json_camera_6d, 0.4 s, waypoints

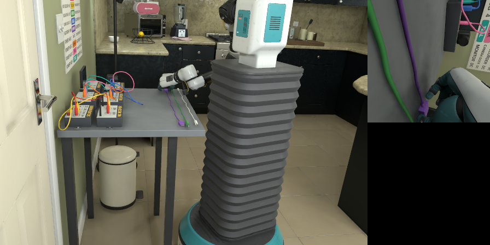R -106 -186 1883, -15 30 94, -99 0 -16, 17, tips 15 24 124, 15 70 125, 7 43 74, -10 41 66, -21 39 60. Base. Camera 1338, 6 -94 -34
{"arm": {"position": [-0.106, -0.186, 1.883], "rotation": [0.047, 0.953, -0.298, -0.987, -0.001, -0.158], "gripper": 0.017, "thumb": [0.015, 0.024, 0.124], "index": [0.015, 0.070, 0.125], "middle": [0.007, 0.043, 0.074], "ring": [-0.010, 0.041, 0.066], "little": [-0.021, 0.039, 0.060]}, "base": [0.000, 0.000, 0.000]}

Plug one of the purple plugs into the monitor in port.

{"arm": {"position": [-0.106, -0.185, 1.884], "rotation": [0.047, 0.953, -0.299, -0.987, -0.002, -0.159], "gripper": 0.013, "thumb": [0.015, 0.028, 0.124], "index": [0.015, 0.065, 0.125], "middle": [0.006, 0.043, 0.075], "ring": [-0.010, 0.041, 0.066], "little": [-0.021, 0.039, 0.060]}, "base": [0.000, 0.000, 0.000]}
